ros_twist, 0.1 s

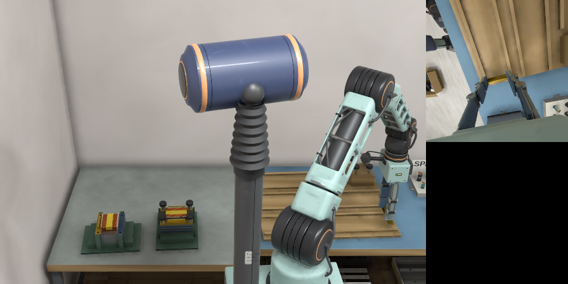R 438 -346 67, 0 0 -100, 100 -3 0, 51. Base. Camera -963 244 1170, 85 -4 -52, -6 -100 -1

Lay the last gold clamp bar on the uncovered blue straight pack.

twist: {linear: {x: -0.002, y: 0.149, z: 0.170}, angular: {x: -0.01, y: -0.01, z: -0.63}}
gripper: {position: 0.042}
cmd_vel: {linear: {x: 0.000, y: 0.000}, angular: {z: 0.00}}
